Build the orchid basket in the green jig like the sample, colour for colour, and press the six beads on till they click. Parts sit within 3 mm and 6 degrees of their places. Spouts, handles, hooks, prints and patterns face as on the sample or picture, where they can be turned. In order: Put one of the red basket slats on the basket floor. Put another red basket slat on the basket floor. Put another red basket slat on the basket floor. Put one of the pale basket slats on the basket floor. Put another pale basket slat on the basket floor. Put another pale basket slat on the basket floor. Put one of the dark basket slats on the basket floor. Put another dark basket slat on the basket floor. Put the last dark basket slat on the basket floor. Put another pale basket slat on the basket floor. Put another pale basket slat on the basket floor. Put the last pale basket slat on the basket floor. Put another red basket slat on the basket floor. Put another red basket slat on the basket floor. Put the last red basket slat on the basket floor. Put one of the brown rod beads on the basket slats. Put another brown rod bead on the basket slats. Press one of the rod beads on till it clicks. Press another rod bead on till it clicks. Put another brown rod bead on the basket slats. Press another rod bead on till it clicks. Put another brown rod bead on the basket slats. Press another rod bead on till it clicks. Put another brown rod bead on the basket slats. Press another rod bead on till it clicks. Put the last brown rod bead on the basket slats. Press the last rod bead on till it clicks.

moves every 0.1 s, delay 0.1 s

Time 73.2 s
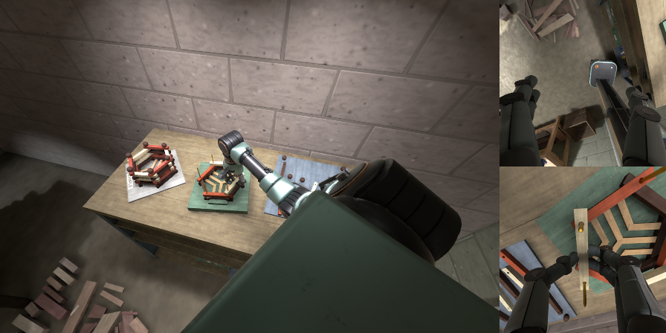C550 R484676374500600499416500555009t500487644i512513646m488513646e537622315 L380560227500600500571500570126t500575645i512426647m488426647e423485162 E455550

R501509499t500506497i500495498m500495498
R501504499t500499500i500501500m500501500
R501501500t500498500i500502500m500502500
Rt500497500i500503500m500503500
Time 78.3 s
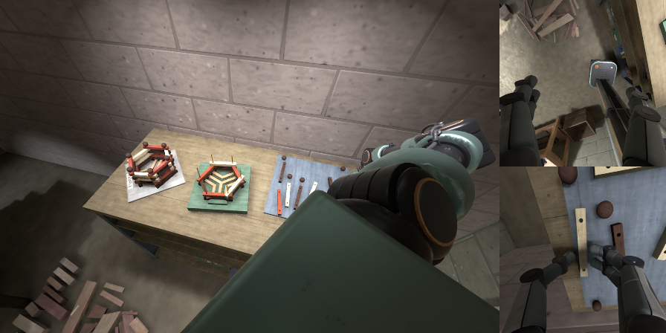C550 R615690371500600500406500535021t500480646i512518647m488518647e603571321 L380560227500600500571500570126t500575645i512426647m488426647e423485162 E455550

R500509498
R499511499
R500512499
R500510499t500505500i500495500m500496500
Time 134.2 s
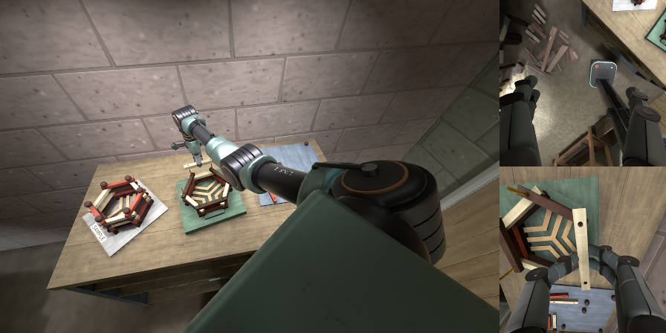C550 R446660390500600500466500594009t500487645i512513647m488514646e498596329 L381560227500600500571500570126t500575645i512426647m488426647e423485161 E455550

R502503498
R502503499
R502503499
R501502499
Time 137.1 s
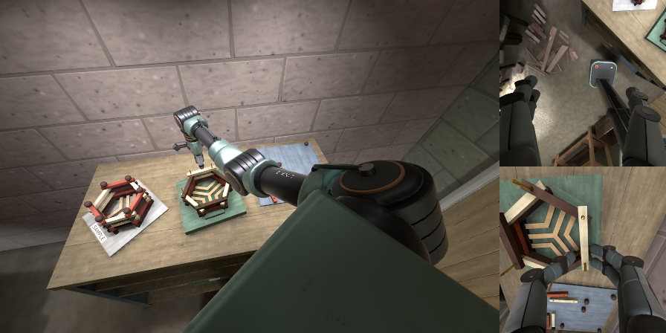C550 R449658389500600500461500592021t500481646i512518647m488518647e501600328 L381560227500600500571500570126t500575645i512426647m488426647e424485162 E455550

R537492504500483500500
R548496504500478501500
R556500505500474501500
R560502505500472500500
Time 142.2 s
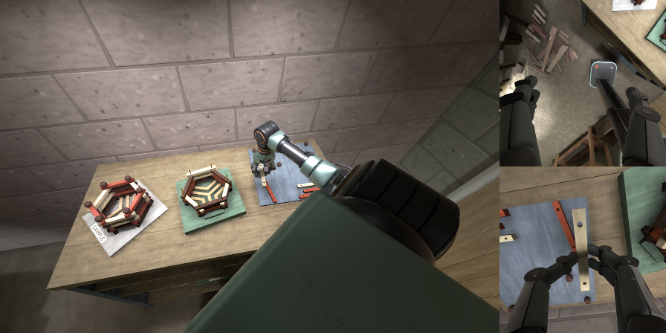C550 R510667382498600500400498495009t500486645i512512647m488513646e563614322 L380560227500600500571500570126t500575645i512426647m488426647e423485162 E455550

R451473474499512500500
R453484476499510500500
R455492478499509499500
R463500482500506499500
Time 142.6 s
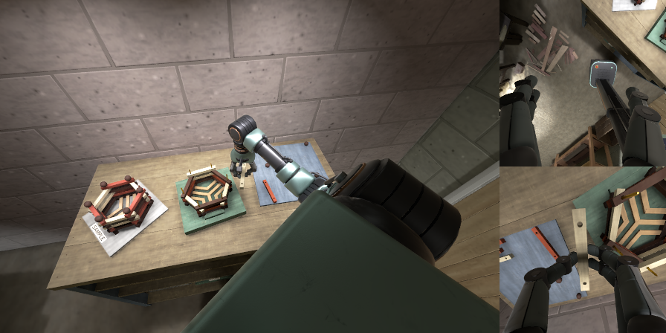C550 R489658371498600500401498511009t500486645i512512647m488513646e542622317 L380560227500600500571500570126t500575645i512426647m488426647e423485162 E455550

R472504487500504499500
R484505492
R493503496500501500500
R498502498
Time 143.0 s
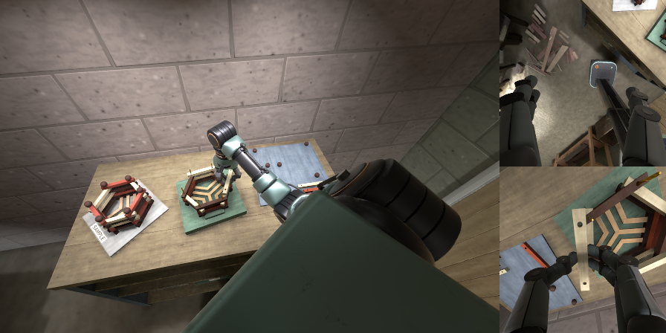C550 R478659366500600500401500517009t500486645i512512647m488513646e532624312 L381560227500600500571500570126t500575645i512426647m488426647e424485162 E455550

hold
hold
hold
hold
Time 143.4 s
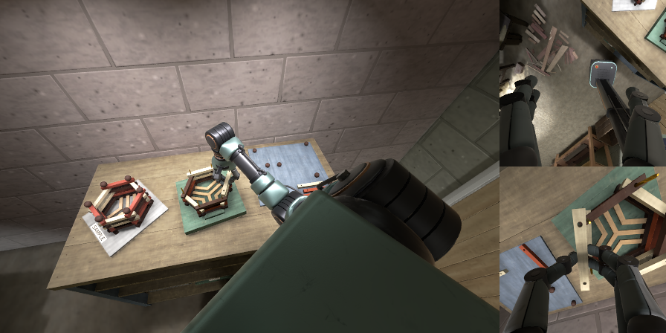C550 R477660366500600500402500518009t500486645i512512647m488513646e531624312 L380560227500600500571500570126t500575645i512426647m488426647e423485162 E455550

hold
hold
R502499500
hold
hold
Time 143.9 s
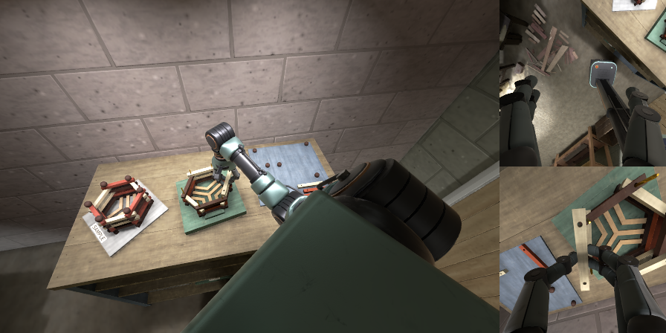C550 R478660366500600500402500517009t500486645i512512647m488513646e532624312 L380560227500600500571500570126t500575645i512426647m488426647e423485162 E455550

hold
R498500500
R494500500
R493500500500499500500
R494500501
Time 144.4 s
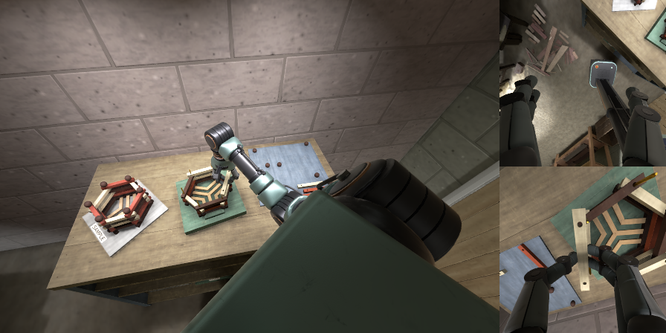C550 R476660366500600500402500517009t500486645i512512647m488513646e530623312 L380560227500600500571500570126t500575645i512426647m488426647e423485162 E455550

R496502500
R498503500
R501503500
R501503500
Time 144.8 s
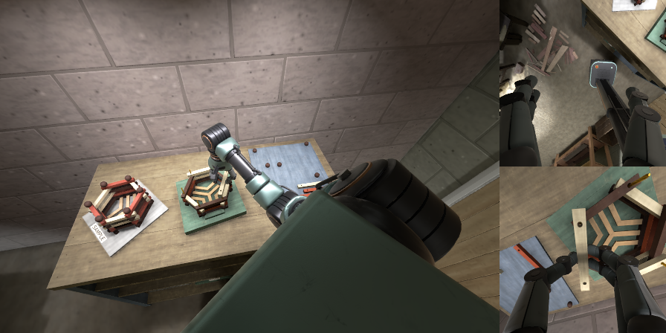C550 R474661367500600500401500517009t500486645i512512647m488513646e528623312 L380560227500600500571500570126t500575645i512426647m488426647e423485162 E455550

R501504499
R501503499
hold
hold
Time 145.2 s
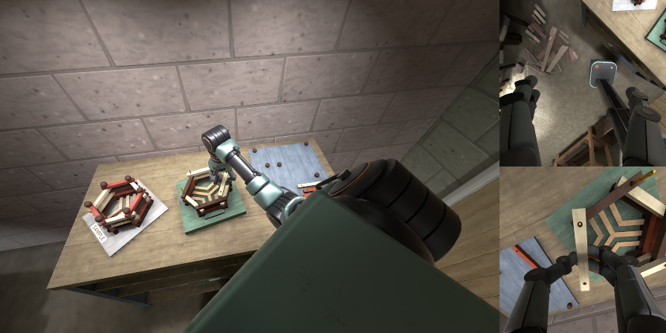C550 R474663367500600500401500517009t500486645i512512647m488513646e528623311 L380560227500600500571500570126t500575645i512426647m488426647e423485162 E455550

hold
R501505500
R501511500
R501516499
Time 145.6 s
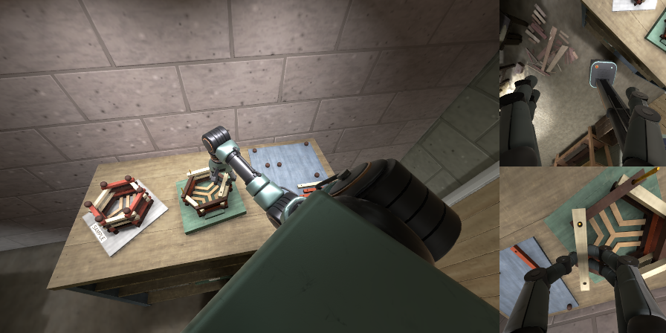C550 R474666367500600500401500517009t500486645i512512647m488513646e528624311 L380560227500600500571500570126t500575645i512426647m488426647e423485162 E455550

R501519499t500519491i500485493m500485493
R501515499t500507497i500495498m500495498
R501508499t500499500i500501500m500501500
Rt500498500i500502500m500502500
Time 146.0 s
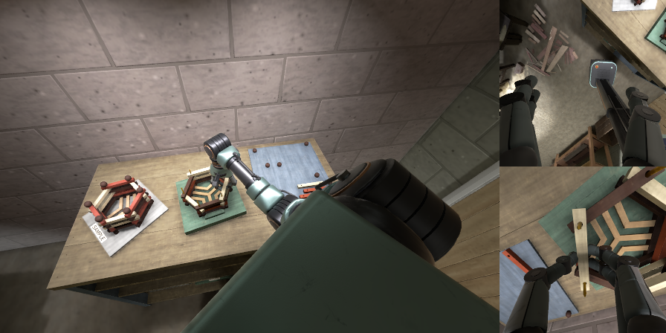C550 R474672367500600500401500517012t500485645i512514647m488514647e528624309 L380560227500600500571500570126t500575645i512426647m488426647e423485162 E455550

R501500499t500497500i500503500m500503500
Rt500497500i500503500m500503500
hold
Ri500503500
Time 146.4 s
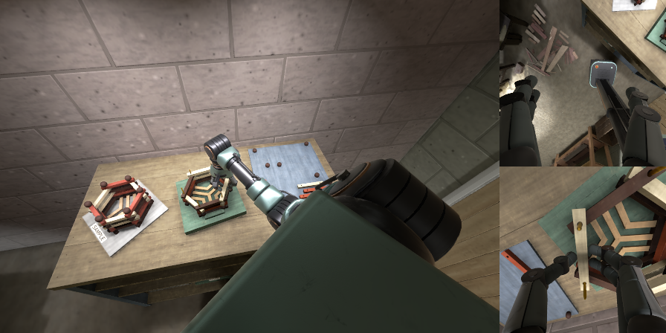C550 R474672367500600500401500517018t500482645i512517647m488517647e528624309 L380560227500600500571500570126t500575645i512426647m488426647e423485162 E455550

R501497500m500501500
R501493500t500499500
R501487500
R501479499
R502473500
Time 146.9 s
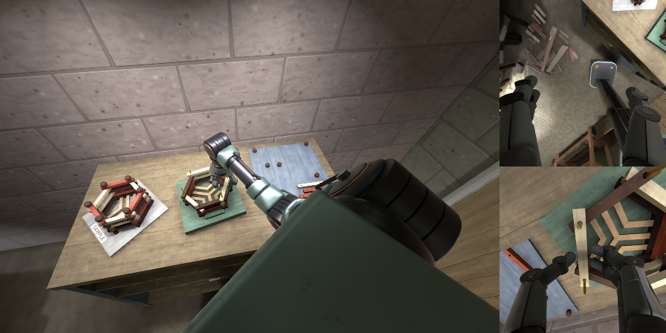C550 R474669367500600500401500517020t500481645i512519647m488518647e528624310 L380560227500600500571500570126t500575645i512426647m488426647e423485162 E455550

R506475501500502500500
R512480502500504500500
R520487504500507501500
R531492507501510502500
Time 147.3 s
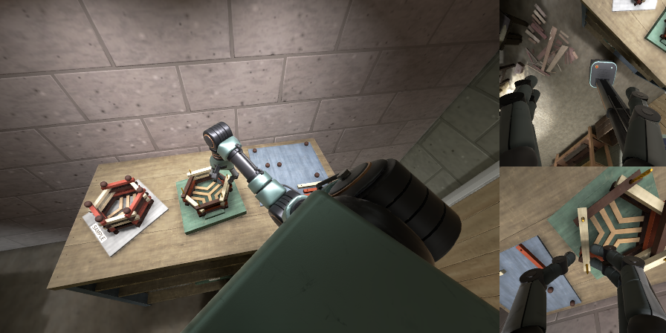C550 R477659368500600500402500521021t500481645i512519647m488518647e533623314 L380560227500600500571500570126t500575645i512426647m488426647e423485162 E455550

R543499510501514502500
R552504512500518502500
R559508513499520502500
R561510513499521502500
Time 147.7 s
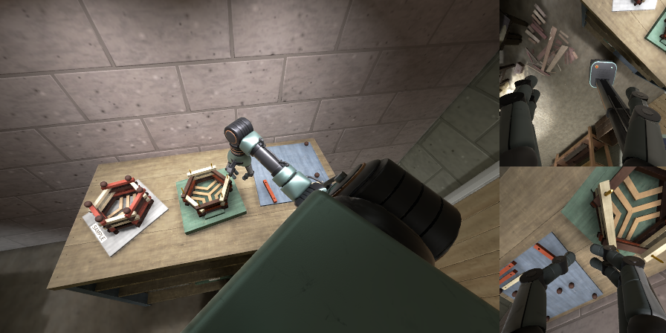C550 R494659372497600502408497540021t500481645i512519647m488518647e552620318 L381560227500600500571500570126t500575645i512426647m488426647e423485162 E455550

R561513513499522501500
R560514513499522501500
R561517512499522500500
R560518512499522499500
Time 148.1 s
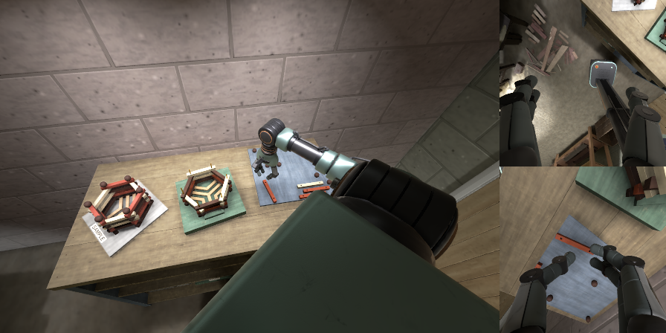C550 R523665378496600501429496571021t500481645i512519647m488518647e586597324 L380560227500600500571500571126t500575645i512426647m488426647e423485162 E455550

R559519511499522499500
R558519511499522499500
R558520511499522499500
R557521510500520499500
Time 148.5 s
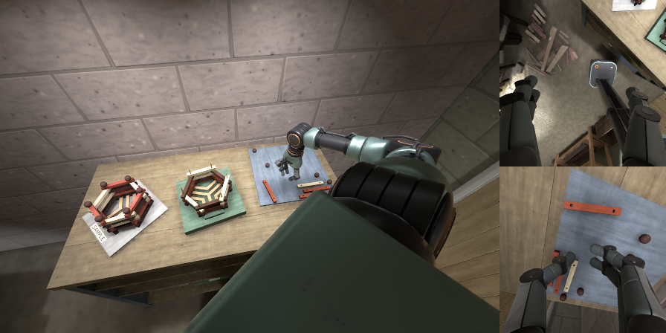C550 R549675384498600500457499590021t500481645i512519647m488518647e595582326 L380560227500600500571500571126t500575645i512426647m488426647e423485162 E455550

R551523508500517499500
R544523506500514499500
R532521503500509499500
R521516502500505499500
